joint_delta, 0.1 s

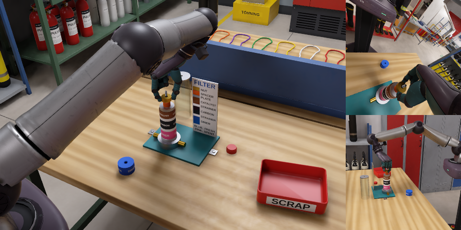R joints 9 67 38 44 -6 99 -126, 604 113 180, 0 0 -100, -80 61 0, 13, tips 16 27 124, 15 65 125, 7 45 62, -11 43 56, -22 42 51. Torso joints 711. Base. Camera -23 -532 762, 58 57 -59, 68 -73 -5

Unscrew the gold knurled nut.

R499501499498500503501487t499513497i502487496m500500500r500500500l501499500 B500500500
